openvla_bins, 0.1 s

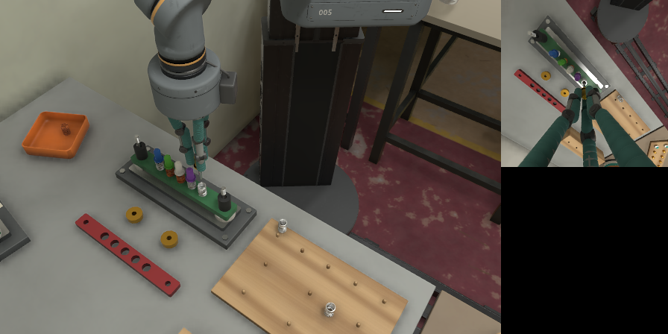R -89 -14 776, 1 64 77, 59 -62 51, 11. Base. Camera 737, 0 -64 -77

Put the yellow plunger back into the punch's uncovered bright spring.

128 130 130 128 128 128 14 128 128 128
